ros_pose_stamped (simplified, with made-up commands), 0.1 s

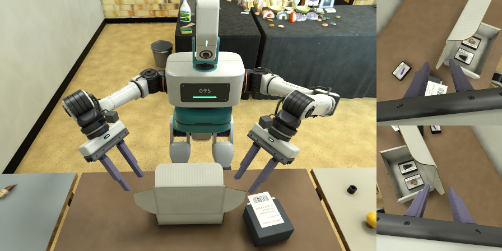R 577 -225 230, 34 47 -81, 86 -51 7, 46. L 578 104 223, 32 -44 -84, -81 -59 0, 46. Base. Camera 982 -48 827, -73 -2 -68, -2 100 -1
right_pose: {position: {x: 0.5774, y: -0.2247, z: 0.2296}, orientation: {x: -0.822, y: -0.482, z: -0.279, w: 0.122}}
right_gripper: {position: 0.0463}
left_pose: {position: {x: 0.5783, y: 0.1036, z: 0.2228}, orientation: {x: 0.855, y: -0.433, z: 0.254, w: 0.128}}
left_gripper: {position: 0.0464}
base: {forward: 0.0000, left: 0.0000, turn_left: 0.000}

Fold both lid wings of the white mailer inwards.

right_pose: {position: {x: 0.5858, y: -0.2257, z: 0.2218}, orientation: {x: -0.843, y: -0.455, z: -0.254, w: 0.132}}
left_pose: {position: {x: 0.5783, y: 0.1037, z: 0.2227}, orientation: {x: 0.855, y: -0.433, z: 0.254, w: 0.128}}
